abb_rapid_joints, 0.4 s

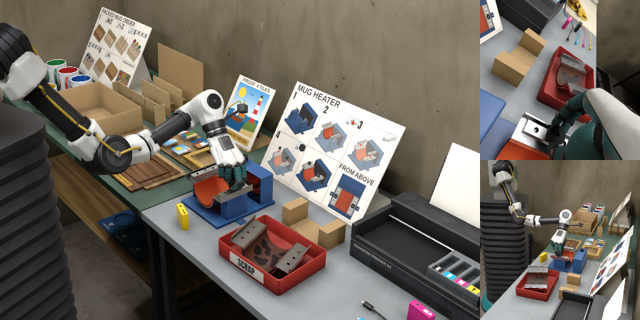R joints 21 24 76 -13 -107 101, 408 -513 110, 1 1 -100, -42 -91 -1, 19, tips 14 29 124, 23 64 125, 6 62 125, -10 42 56, -22 42 51. Torso joints 440. Base. Camera -769 -1297 952, 74 48 -48, 54 -84 0
MoveAbsJ [20.6,24.4,75.5,-13.1,-106.5,101.1], vmax, fine, tool0;
g_MoveTo 18.6;
Set_thumb [14.5,29.3,124.0];
Set_index [23.0,63.8,124.9];
Set_middle [6.0,61.9,124.5];
Set_ring [-10.0,42.1,56.2];
Set_little [-21.8,41.7,50.7];
Set_torso [439.6];
Set_base [0.0,0.0,0.0];

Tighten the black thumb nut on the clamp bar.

MoveAbsJ [28.6,23.1,64.1,-12.9,-113.2,115.4], vmax, fine, tool0;
g_MoveTo 22.0;
Set_thumb [14.8,26.9,124.1];
Set_index [22.8,65.9,125.0];
Set_middle [6.1,64.7,124.7];
Set_ring [-10.0,41.3,56.2];
Set_little [-21.4,41.7,50.6];
Set_base [0.0,0.1,0.0];
